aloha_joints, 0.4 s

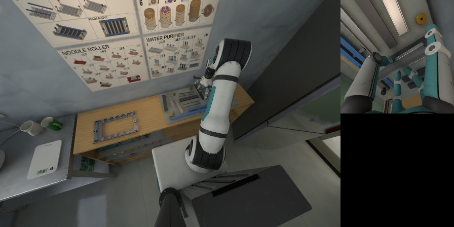R joints 31 44 90 0 46 56, 567 -306 890, 0 0 -100, 5 -100 0, 29, tips 0 -23 147, 94 -30 144, 12 18 146, -13 18 146, -94 -31 143. Torso joints 701. Base. Camera 7 164 1631, 49 -15 -86, -30 -96 0
[0.543, 0.762, 1.579, 0.000, 0.796, 0.973, 0.18, 0.000, -0.023, 0.147, 0.094, -0.030, 0.144, 0.012, 0.018, 0.146, -0.013, 0.018, 0.146, -0.094, -0.031, 0.143, 0.701, 0.000, 0.000, 0.000]

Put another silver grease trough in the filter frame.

[0.346, 0.631, 1.826, 0.009, 0.689, 1.173, 0.09, 0.000, -0.011, 0.141, 0.092, -0.030, 0.145, 0.009, 0.009, 0.142, -0.009, 0.010, 0.142, -0.090, -0.029, 0.145, 0.701, 0.000, 0.000, 0.000]
